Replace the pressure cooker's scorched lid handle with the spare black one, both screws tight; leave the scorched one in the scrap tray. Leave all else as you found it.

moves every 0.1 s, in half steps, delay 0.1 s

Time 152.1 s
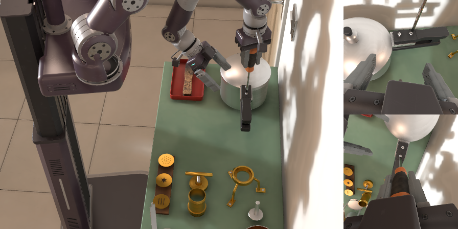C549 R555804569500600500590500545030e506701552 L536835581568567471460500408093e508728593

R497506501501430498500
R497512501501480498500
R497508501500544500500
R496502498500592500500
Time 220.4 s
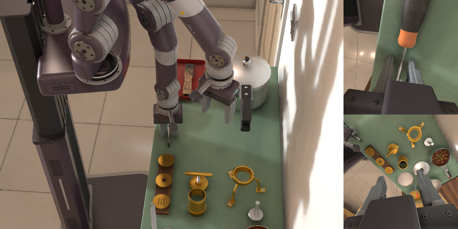C549 R526786502500600500583500444060e481677517 L490877558500600500600500500030e485750565

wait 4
R497498503 L497498503
hold
hold
R498496504 L497472501
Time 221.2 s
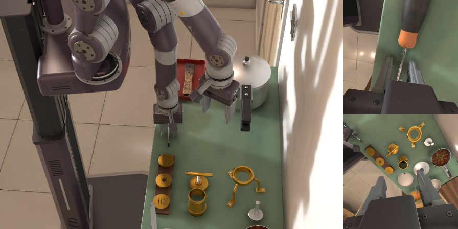C549 R526786502500600500583500444060e481677517 L490877558500600500600500500030e485750565

L497442503500500500511
L492418508
L486406518500500500524
R497498503 L477396527
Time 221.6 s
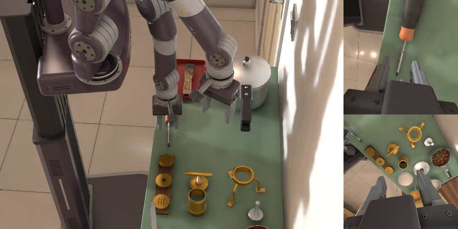C549 R526786502500600500583500444060e481677518 L490865559500600500600500500055e484740565

L472392536502500501521
L469398537
L470406535502500501507
R497498501 L476430527
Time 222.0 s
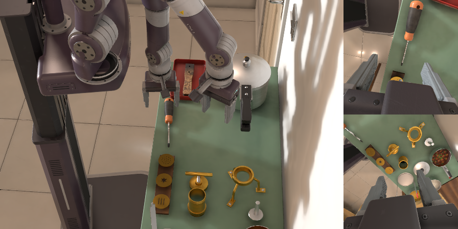C549 R526786502500600500583500444060e481677518 L485843565501600500600499499094e480718570

L483456519
Re500502500 L491480511e502480501
Le503492499
L497498503e501500498
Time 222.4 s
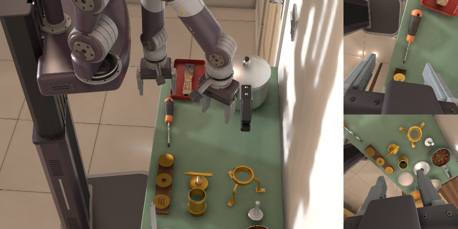C549 R526786502500600500583500444060e481677517 L482834568500600501600500499093e478707573

Le503500499
hold
hold
hold
